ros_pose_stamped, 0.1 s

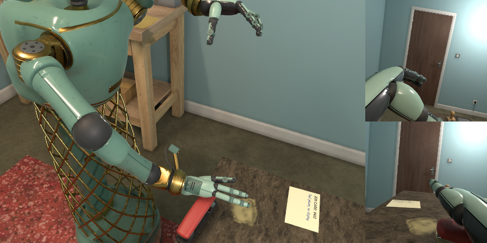R 512 -92 42, 51 59 -62, 86 -32 41, 23, tips 47 87 63, 22 118 85, 3 128 86. L 462 -3 420, 51 -72 -46, -86 -45 -25, 81, tips 13 10 103, 18 -89 104, 3 -89 105. Camera 637 -574 680, -35 68 -64, 89 45 0
right_pose: {position: {x: 0.5119, y: -0.0918, z: 0.0423}, orientation: {x: -0.688, y: -0.580, z: -0.430, w: 0.067}}
right_gripper: {position: 0.0234}
right_thumb: {thumb_x: 0.0466, thumb_y: 0.0869, thumb_z: 0.0629}
right_index: {index_x: 0.0223, index_y: 0.1176, index_z: 0.0851}
right_middle: {middle_x: 0.0032, middle_y: 0.1284, middle_z: 0.0856}
left_pose: {position: {x: 0.4623, y: -0.0032, z: 0.4203}, orientation: {x: 0.698, y: -0.495, z: 0.489, w: 0.170}}
left_gripper: {position: 0.0806}
left_thumb: {thumb_x: 0.0127, thumb_y: 0.0103, thumb_z: 0.1033}
left_index: {index_x: 0.0178, index_y: -0.0890, index_z: 0.1043}
left_middle: {middle_x: 0.0034, middle_y: -0.0895, middle_z: 0.1053}

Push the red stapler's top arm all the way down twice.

right_pose: {position: {x: 0.5120, y: -0.0921, z: 0.0278}, orientation: {x: -0.688, y: -0.580, z: -0.431, w: 0.067}}
right_gripper: {position: 0.0230}
right_thumb: {thumb_x: 0.0464, thumb_y: 0.0867, thumb_z: 0.0634}
right_index: {index_x: 0.0223, index_y: 0.1186, index_z: 0.0841}
right_middle: {middle_x: 0.0032, middle_y: 0.1277, middle_z: 0.0864}
left_pose: {position: {x: 0.4625, y: -0.0033, z: 0.4201}, orientation: {x: 0.698, y: -0.495, z: 0.489, w: 0.170}}
